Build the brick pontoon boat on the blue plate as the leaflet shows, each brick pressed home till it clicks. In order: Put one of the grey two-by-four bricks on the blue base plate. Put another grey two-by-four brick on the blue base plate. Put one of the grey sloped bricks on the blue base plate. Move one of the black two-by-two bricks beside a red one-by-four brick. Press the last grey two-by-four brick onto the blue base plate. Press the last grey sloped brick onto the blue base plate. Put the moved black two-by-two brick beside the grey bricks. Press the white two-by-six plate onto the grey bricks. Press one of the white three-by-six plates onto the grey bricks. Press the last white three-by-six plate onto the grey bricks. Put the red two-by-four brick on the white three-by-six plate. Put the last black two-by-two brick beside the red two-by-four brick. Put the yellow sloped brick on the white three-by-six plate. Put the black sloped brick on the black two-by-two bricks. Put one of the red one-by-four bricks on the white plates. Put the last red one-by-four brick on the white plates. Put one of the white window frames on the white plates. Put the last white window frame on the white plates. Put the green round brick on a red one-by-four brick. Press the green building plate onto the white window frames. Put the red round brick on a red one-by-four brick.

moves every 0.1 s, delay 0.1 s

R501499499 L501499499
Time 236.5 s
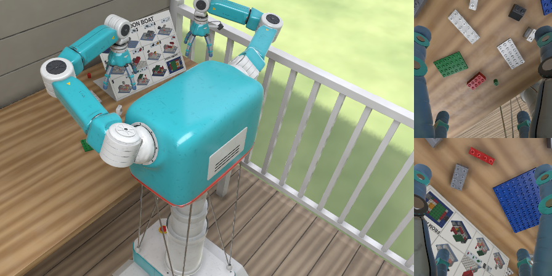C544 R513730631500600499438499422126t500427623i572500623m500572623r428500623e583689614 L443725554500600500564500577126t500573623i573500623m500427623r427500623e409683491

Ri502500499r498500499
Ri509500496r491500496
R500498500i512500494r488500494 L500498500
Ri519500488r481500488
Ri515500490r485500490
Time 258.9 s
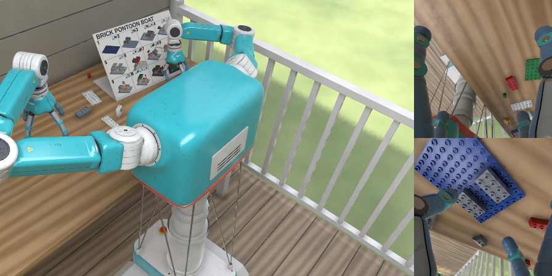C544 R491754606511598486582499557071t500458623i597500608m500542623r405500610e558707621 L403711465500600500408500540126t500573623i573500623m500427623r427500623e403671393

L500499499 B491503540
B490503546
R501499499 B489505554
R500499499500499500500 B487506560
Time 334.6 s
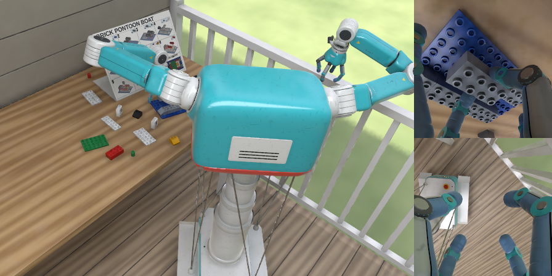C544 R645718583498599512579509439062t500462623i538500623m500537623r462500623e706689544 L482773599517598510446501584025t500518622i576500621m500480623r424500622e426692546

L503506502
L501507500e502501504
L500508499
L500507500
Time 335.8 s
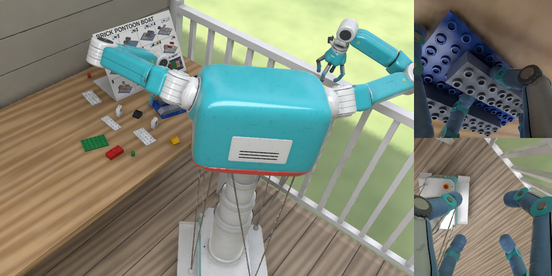C544 R645718582498599512579509439062t500462623i538500623m500537623r462500623e706689544 L483779600517598509447501585025t500518622i576500621m500480622r424500622e428694549

L500512499
L500514499
L500515499
L500514499
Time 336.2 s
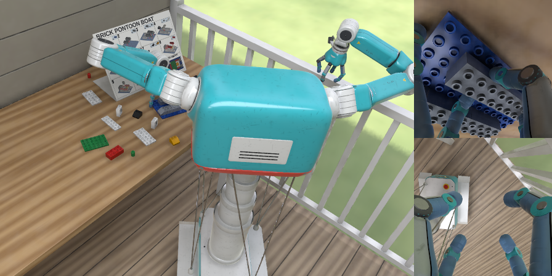C544 R645718582498599512579509439062t500462623i538500623m500537623r462500623e706689544 L483780600517598509447501585024t500518621i577500621m500480621r424500622e428695549

Lt500475484i499500501m500537474
hold
hold
L500506498t500487493i499500500m500521490
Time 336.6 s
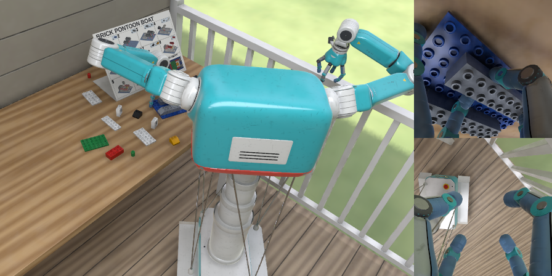C544 R645718582498599512579509439062t500462623i538500623m500537623r462500623e706689544 L483780600516598509447501585024t500518621i577500621m500480621r424500622e428696550

L499500498t500501500i500500499m500501500
L499499499t500501500i501500499m500499500
Lt500502500m500498500
Lt500502500m500498500
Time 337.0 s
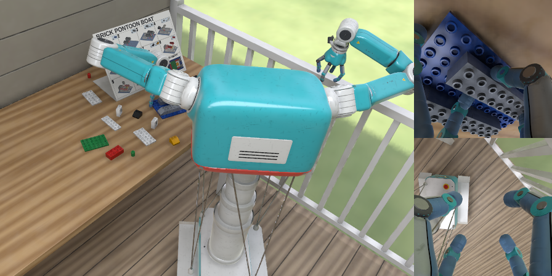C544 R645718583498599512579509439062t500462623i538500623m500537623r462500623e706689544 L483780600517598508447502585029t500520622i576500621m500478622r424500622e428695549

hold
hold
hold
L500488499
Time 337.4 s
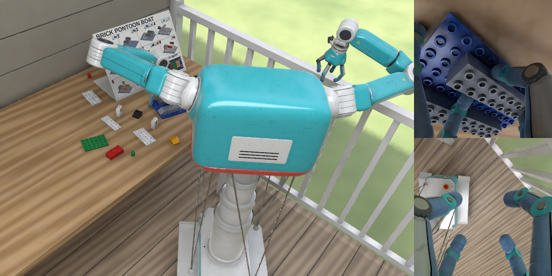C544 R645718583498599512579509439062t500462623i538500623m500537623r462500623e706689544 L483780600517598509447502585032t500522622i577500621m500476622r424500622e428695549

L500478499500502500500t500499501i519500488m500502501r480500487
L500482500499511502500t500498501
L500493500499521504500m500503501
L500499500499526504500t500496500m500504500
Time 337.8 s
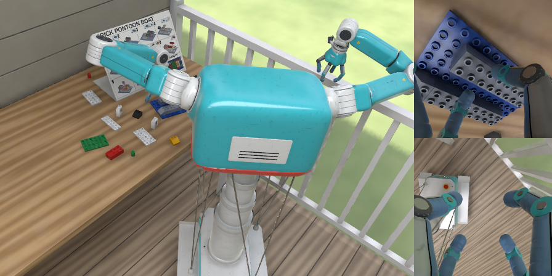C544 R645718583498599512579509439062t500462623i538500623m500537623r462500623e706689544 L483774600515599505461501592029t500520623i594500611m500478623r406500611e428693549

L500499500499526504500t500496500m500505500
L500499499499526505500t500496500m500505500
L500499499500526505500t500496500i501500499m500505500e506498509
L500499499500526505500t500496500m500505500
